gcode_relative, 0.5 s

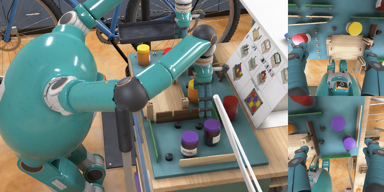R 503 -264 1087, 0 0 -100, 0 -100 0, 126, tips 0 -75 146, 12 74 147, -12 74 147. L 497 47 1111, 0 0 -100, 0 -100 0, 126, tips 0 75 145, 12 -74 147, -12 -74 147. Base. Camera 243 -1304 1935, 6 79 -62, 99 -10 -4

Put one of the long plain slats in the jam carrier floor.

M100 (base) 28.7 -31.2 1.6
